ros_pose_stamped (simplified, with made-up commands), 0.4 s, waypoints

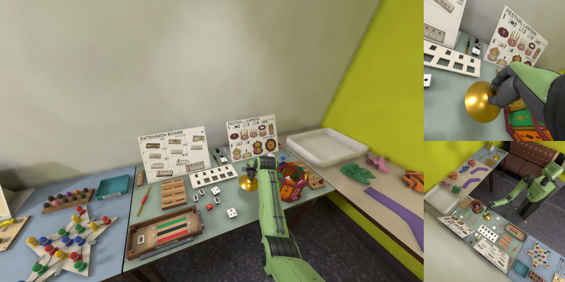R 668 -147 923, 0 0 -100, 100 2 0, 15, tips 15 32 124, 23 63 125, 7 63 125, -10 43 56. Base. Camera 138 9 1518, 81 8 -58, 10 -99 0
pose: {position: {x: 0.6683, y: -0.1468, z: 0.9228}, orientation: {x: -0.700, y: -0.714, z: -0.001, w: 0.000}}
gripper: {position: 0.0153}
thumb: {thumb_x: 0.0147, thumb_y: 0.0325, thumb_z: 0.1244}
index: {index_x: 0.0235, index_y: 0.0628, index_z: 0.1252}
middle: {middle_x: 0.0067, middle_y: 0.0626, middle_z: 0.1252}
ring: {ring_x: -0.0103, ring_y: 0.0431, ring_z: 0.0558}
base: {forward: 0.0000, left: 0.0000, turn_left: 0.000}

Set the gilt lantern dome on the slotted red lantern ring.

pose: {position: {x: 0.5661, y: -0.1646, z: 1.0242}, orientation: {x: -0.719, y: -0.695, z: -0.003, w: -0.006}}
gripper: {position: 0.0006}
thumb: {thumb_x: 0.0162, thumb_y: 0.0533, thumb_z: 0.1173}
index: {index_x: 0.0217, index_y: 0.0521, index_z: 0.1215}
middle: {middle_x: 0.0062, middle_y: 0.0526, middle_z: 0.1212}
ring: {ring_x: -0.0103, ring_y: 0.0430, ring_z: 0.0558}
base: {forward: 0.0000, left: 0.0000, turn_left: -0.002}
